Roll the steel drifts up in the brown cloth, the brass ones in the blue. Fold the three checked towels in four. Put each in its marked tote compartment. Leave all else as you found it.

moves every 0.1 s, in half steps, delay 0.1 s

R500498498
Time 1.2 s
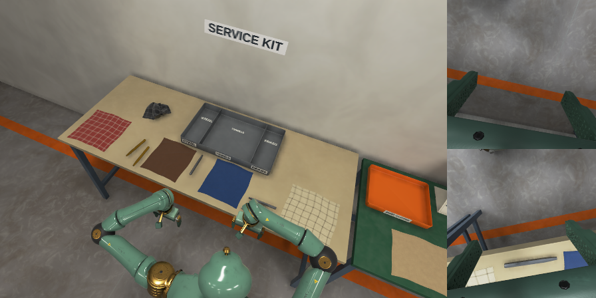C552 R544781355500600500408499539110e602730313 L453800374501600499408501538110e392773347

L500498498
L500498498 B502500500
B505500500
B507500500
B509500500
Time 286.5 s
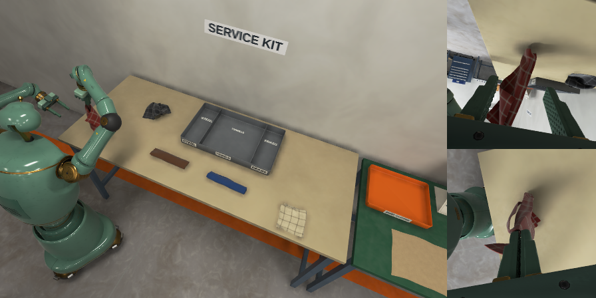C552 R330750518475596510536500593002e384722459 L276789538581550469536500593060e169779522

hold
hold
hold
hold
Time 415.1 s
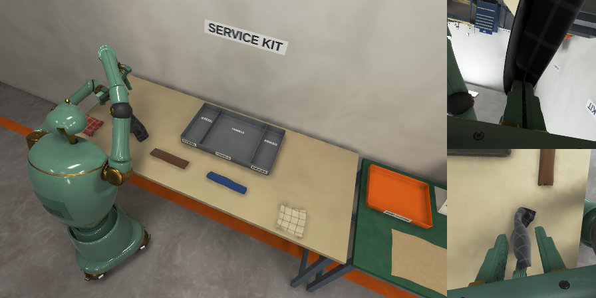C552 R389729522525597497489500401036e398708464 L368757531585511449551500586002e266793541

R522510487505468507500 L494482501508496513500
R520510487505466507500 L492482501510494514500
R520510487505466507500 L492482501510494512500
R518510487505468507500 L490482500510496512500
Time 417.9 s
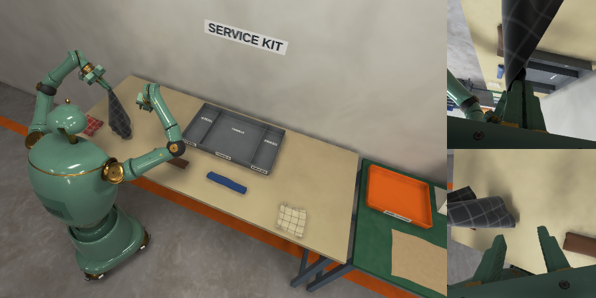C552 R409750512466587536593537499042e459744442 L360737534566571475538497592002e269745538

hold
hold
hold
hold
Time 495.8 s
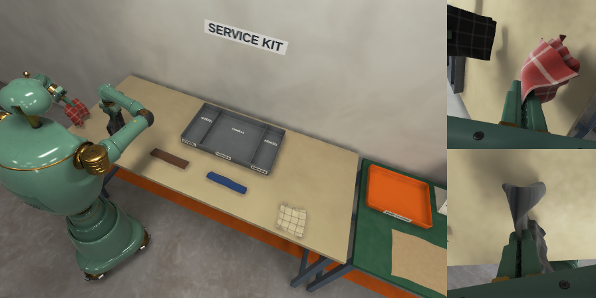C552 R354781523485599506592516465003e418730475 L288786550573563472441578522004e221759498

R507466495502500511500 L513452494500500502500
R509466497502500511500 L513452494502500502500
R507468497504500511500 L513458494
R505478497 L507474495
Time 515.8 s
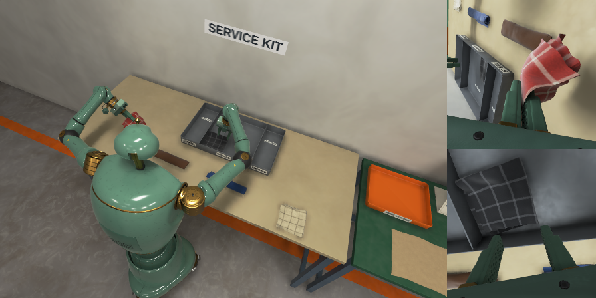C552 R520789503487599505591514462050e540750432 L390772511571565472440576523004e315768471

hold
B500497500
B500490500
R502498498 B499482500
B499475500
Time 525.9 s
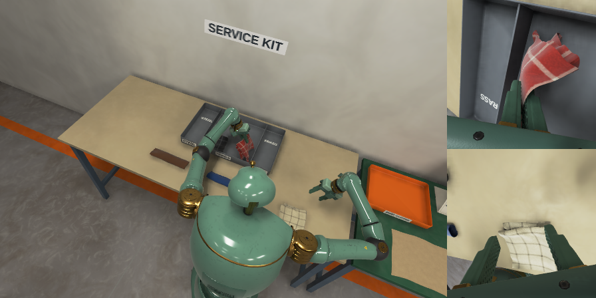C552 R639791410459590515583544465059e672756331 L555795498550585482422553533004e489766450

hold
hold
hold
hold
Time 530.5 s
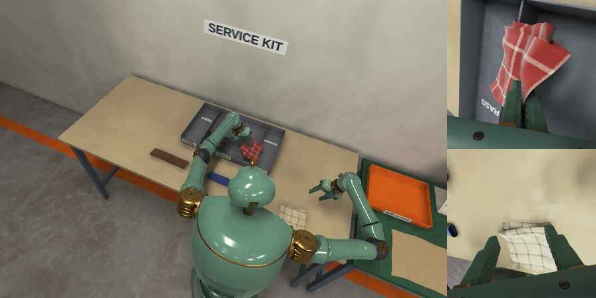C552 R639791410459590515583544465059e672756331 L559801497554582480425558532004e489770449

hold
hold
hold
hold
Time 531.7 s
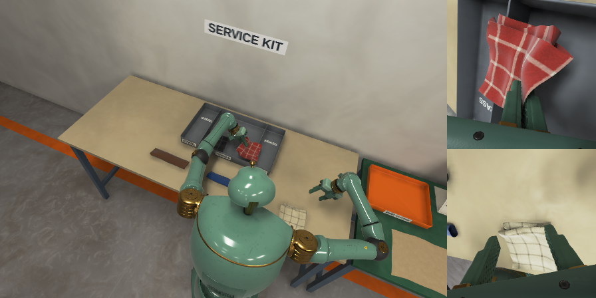C552 R639791410459590515583544465059e672756331 L555804498559577478429563531004e487772449

L478512509497500491500
L481512507
L483514507498500498500
L483514505498500498500
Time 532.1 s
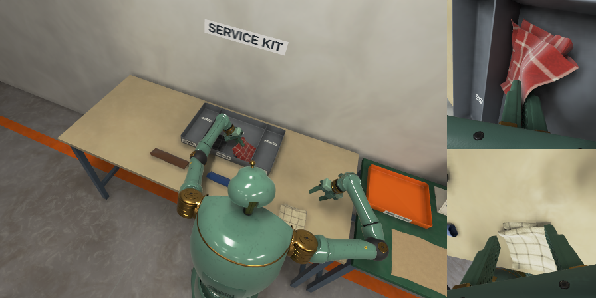C552 R639791410459590515583544465059e672756331 L551807500563574477432567530004e485774448

L483514505
L481514505500500498500
L481514505
L483514505
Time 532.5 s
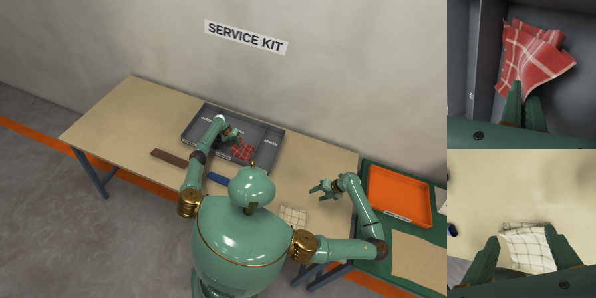C552 R639791409459590515583544465059e672756331 L547810502564573476433568530004e484774448

L487514506
L487512504500500502500
L487512504
L487514504502500502500
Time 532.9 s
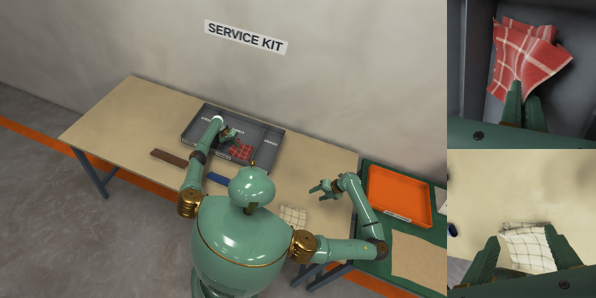C552 R639791410459590515583544465059e672756331 L544814503563574476432567530004e484774448

L489514504
L491508503
hold
hold
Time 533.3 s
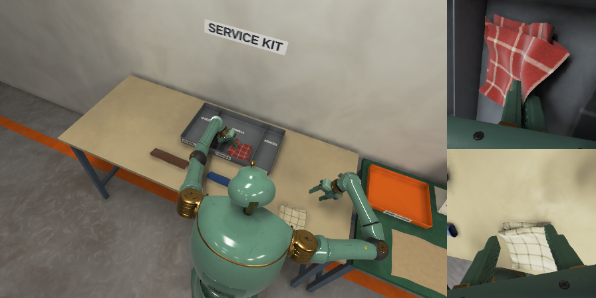C552 R639791410459590515583544465059e672756331 L542816504563574477432567530004e485774448

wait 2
L498502500
L498506500500500500510
L502500498500500502509
L507492497502500502512
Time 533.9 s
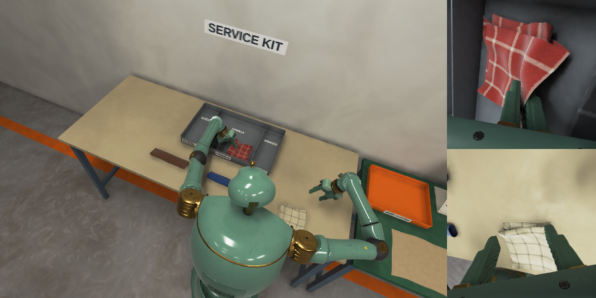C552 R639791409459590515583544465059e672756331 L542817504563575477432567530014e485774448

L509488495501500504500
L507490495503500507503
L498492500504500511500
L488498502507500517503
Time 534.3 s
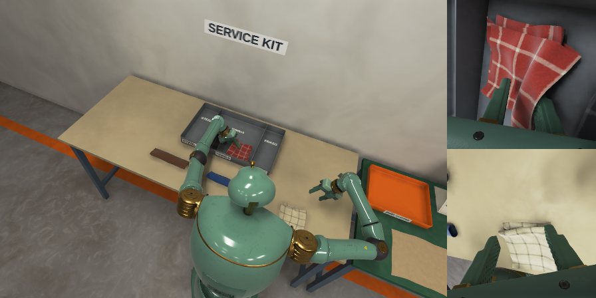C552 R639791409459590515583544465059e672756331 L543815504560577478430564531029e485774448

L485498506509500522500
L483496503507500521500
L487486504507500521500
L487478504509500522504
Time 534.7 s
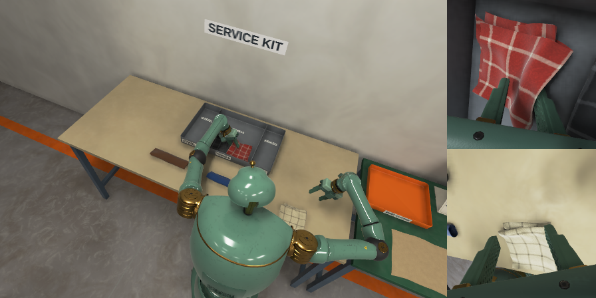C552 R639791409459590515583544465059e672756331 L541815504548586482421552534032e484773449

L489474502509500522500e497476506
L490472500509502522508
L489460490509508520500
L489448482510514516508
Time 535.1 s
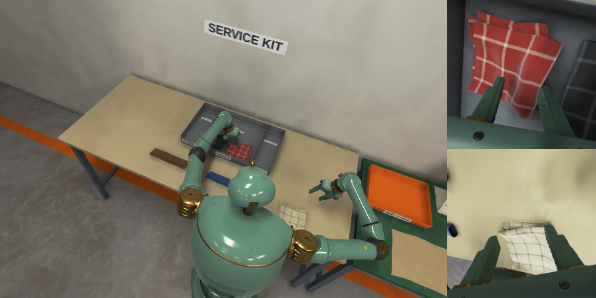C552 R639791409459590515583544465059e672756331 L538810505533593488414536537044e484768450

L487442478510518516500
L490438476510520516508
L490440476510520516500
L489444478510518514500
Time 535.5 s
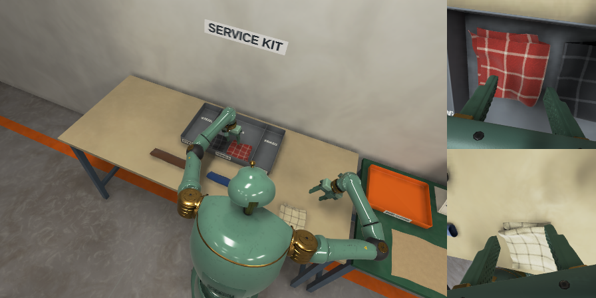C552 R639791409459590515583544465059e672756331 L536798501520598492416521550060e481763451

L494464485505510509500
hold
hold
hold
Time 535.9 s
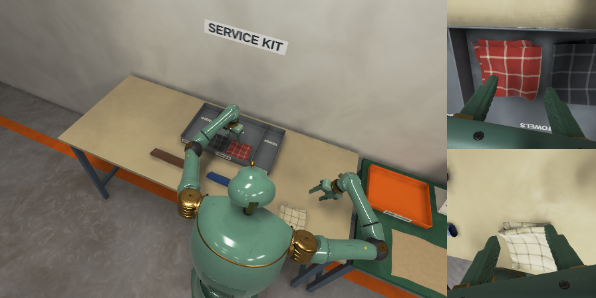C552 R639791409459590515583544465059e672756331 L535790498513599495419513557060e479759451

L496498477502516502500
L491498456505532505504
L490498448505538507500
L490498448503538507500
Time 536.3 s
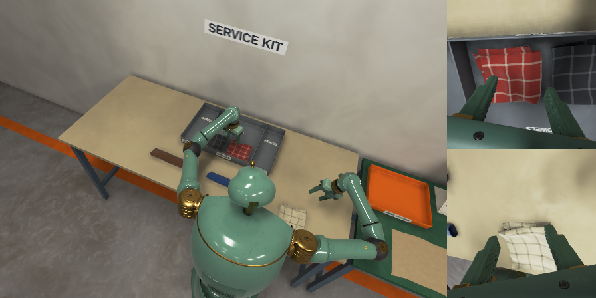C552 R639791410459590515583544465059e672756331 L534790493511599496426511566064e476760451

L492498448503536505500
L492500448503536505504
L490500448503538507500
L490500448503538507500e474482498
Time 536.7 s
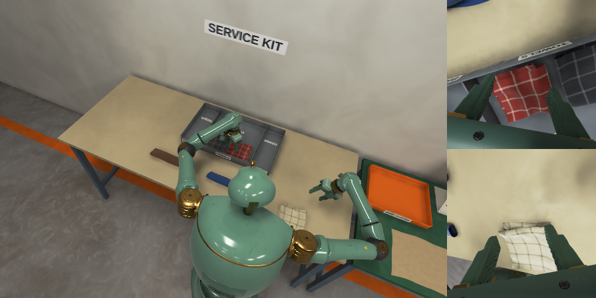C552 R639791409459590515583544465059e672756331 L532790482506600498447505584068e469760450

L492498448503538507500
L490500450503536507503
L490508448501538506500e480492497
L490518446499538506500e481498495
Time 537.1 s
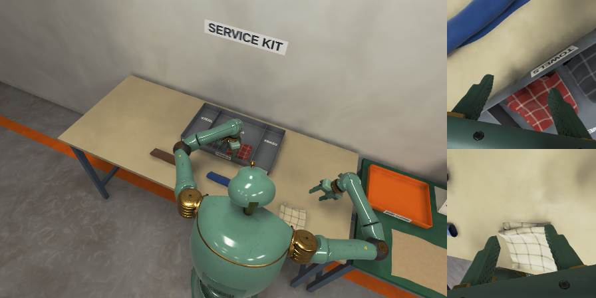C552 R639791409459590515583544465059e672756331 L530790471500600500472500596071e464758450

L490520446499536506500
L490522446499536506500
L490522446499538506500
L490522446499536506503e490502498
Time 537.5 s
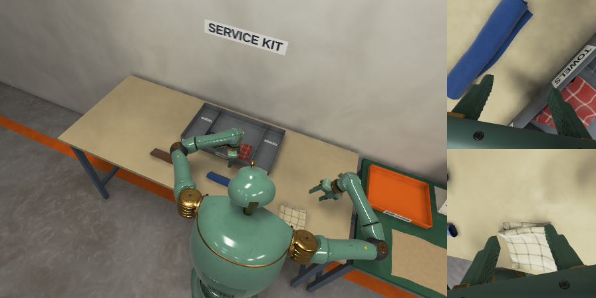C552 R639791409459590515583544465059e672756331 L528795460496600501500499600071e461759449

L490522446499536506500e492500499
L490522448499536506500
L490522448497536506500
L491520452499534506500
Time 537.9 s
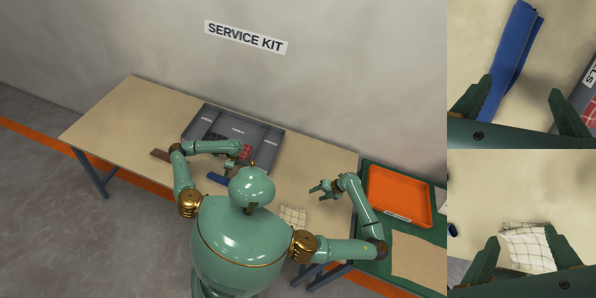C552 R639791409459590515583544465059e672756331 L526800448492600503528499596074e459760448

L495512469499520504500
hold
hold
hold
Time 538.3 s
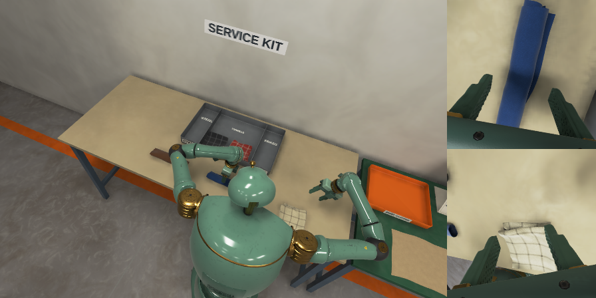C552 R639791409459590515583544465059e672756331 L524803441490599504543501590074e459762448

L500498500500500500500
hold
L500498500
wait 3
R500498498 L500498500
R500496498e502504500 Le501504504
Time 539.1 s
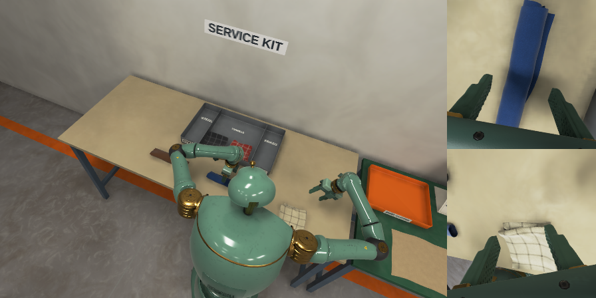C552 R639791409459590515583544465059e672756331 L524803442490599504543501590074e459762448

Re504510503 Le503504509
R498498500e505518505 L500498498e502502512
Re505522507 Le502502514
Re505524509 Le504504515
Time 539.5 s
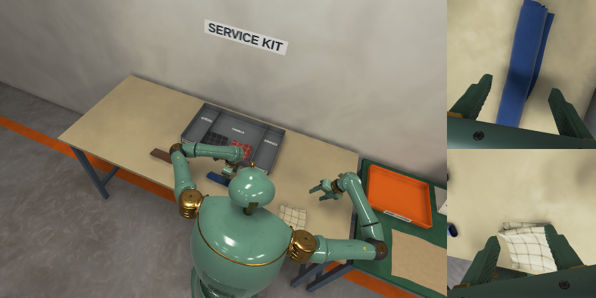C552 R639791409459590516583544465059e672758332 L525803442490599504543501590074e460762450

Re507526509 Le504502515
R500498500e506528511 Le504502515
Re506528511 Le504504515
Re506528513 Le504504515
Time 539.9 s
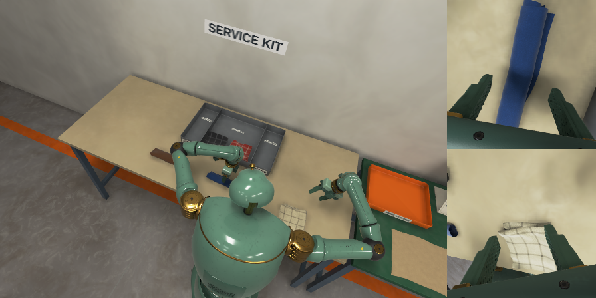C552 R639791409459590516583544465059e673764334 L525802442490599504543501590074e460763453

Re506530515 Le504504515
Re506528513 Le504504513
R500500500e504524513 L500500500e503504509
Re504518511 Le501504506
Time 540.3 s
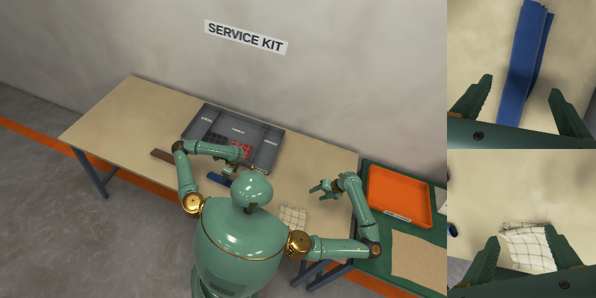C552 R639791409459590516583544465059e675770336 L525802442490599504543501590074e461764456

Re503512507 Le501504506
R500502500 L498502500
R500500500
hold
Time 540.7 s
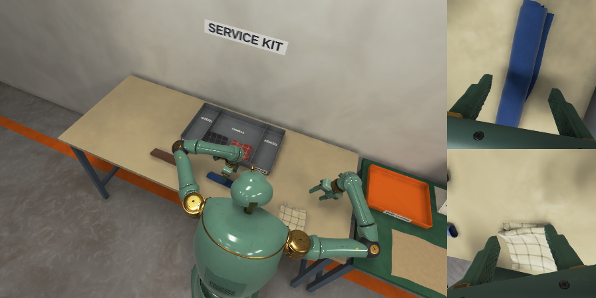C552 R639791410459590516583544465059e675773338 L524803442490599504543501590074e462765457

L500500498
hold
hold
L502524498502500502500e502504502
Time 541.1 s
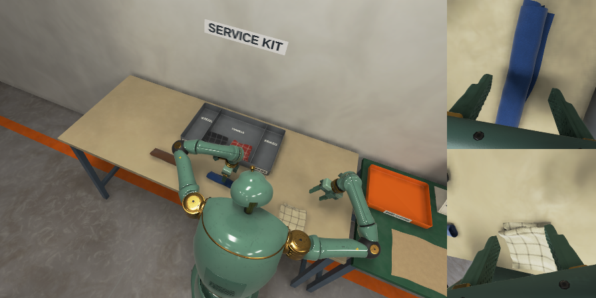C552 R639791409459590515583544465059e675773338 L524803442490599504543501590074e462765457

L505550497503502505497e510510504
L507558497503502505500e513522506
L507554495503500505500
L505540497
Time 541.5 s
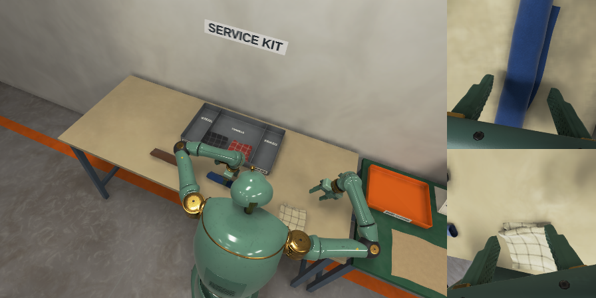C552 R639791409459590515583544465059e675773338 L526813441487599506543500590071e464767458

L500524498
L498518500
L500518500
L500518498
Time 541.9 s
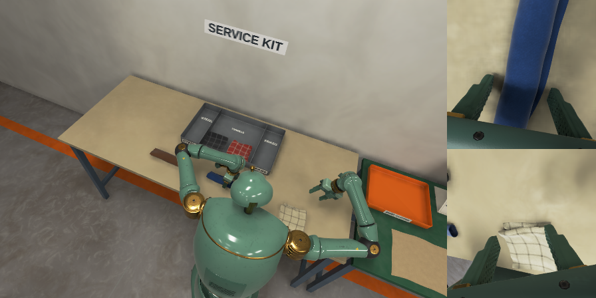C552 R639791409459590515583544465059e675773338 L526819441486599506543500590071e465772459

L500518498
hold
L498502500
hold
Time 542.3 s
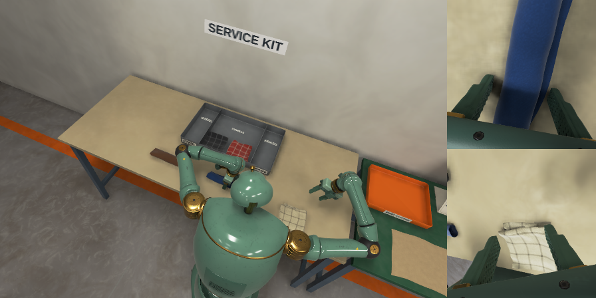C552 R639791409459590515583544465059e675773338 L526822441486599506543500590071e465775459

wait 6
L498500498500502500492
hold
hold
hold
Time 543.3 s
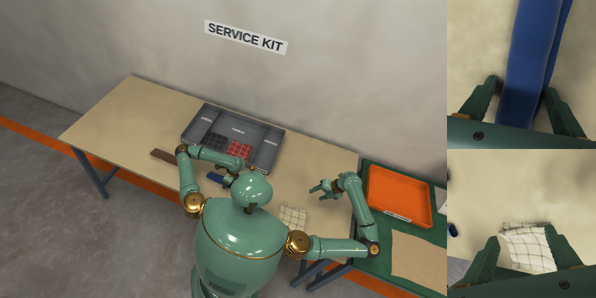C552 R639791409459590515583544465059e675773338 L526822441486599506544500590063e465775459

L500500500500500500494
hold
L498500498
hold
L498500498502500500493
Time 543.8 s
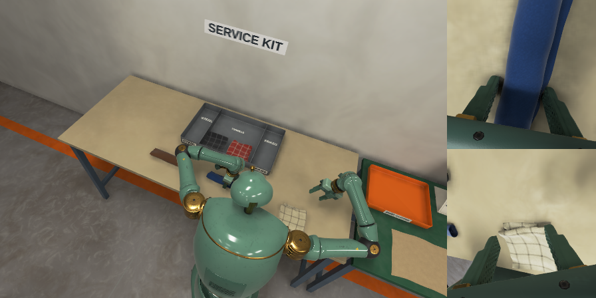C552 R639791409459590515583544465059e675773338 L526822441486599506544501590057e465775459

hold
hold
hold
L500502498500498500494
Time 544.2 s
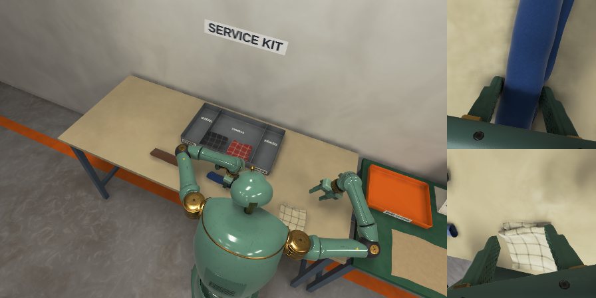C552 R639791409459590515583544465059e675773338 L526822441486599507544500590050e465774459

hold
hold
hold
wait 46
L500502498500500498494
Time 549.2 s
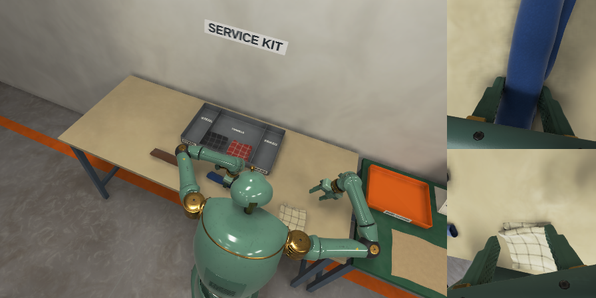C552 R639791409459590515583544465059e675773338 L526822441485599507543500590044e465774459

hold
hold
hold
L502500500500500500495
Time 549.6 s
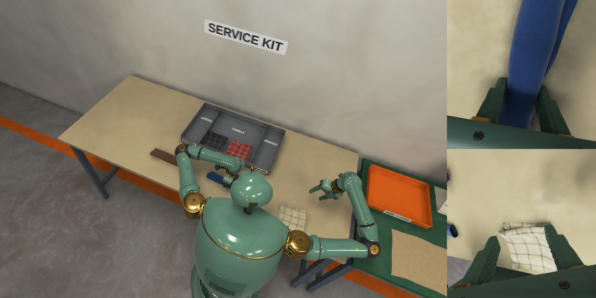C552 R639791409459590515583544465059e675773338 L526822441486599507543500590039e465775459

hold
hold
hold
L500500500500500500494
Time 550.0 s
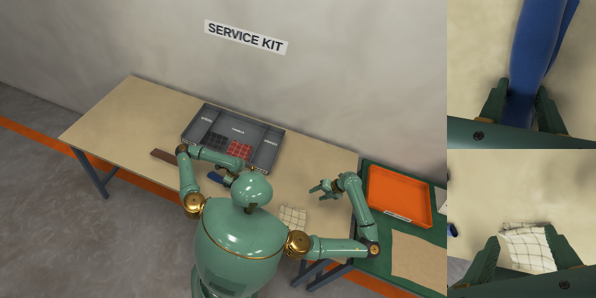C552 R639791409459590515583544465059e675773338 L526822441486599507544500590035e465774459

hold
hold
L500500500500500498490
L500500500500500498490
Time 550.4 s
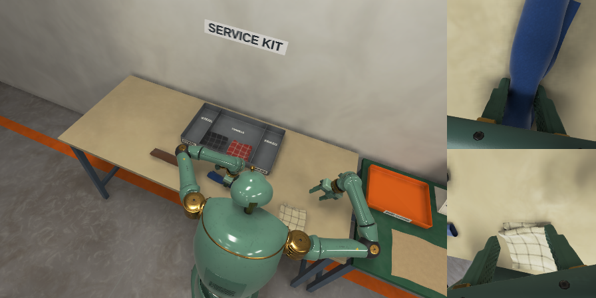C552 R639791409459590515583544465059e675773338 L526822441486599506544500590031e465774459

L498502500500500500490
hold
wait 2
L500494500
L500486500
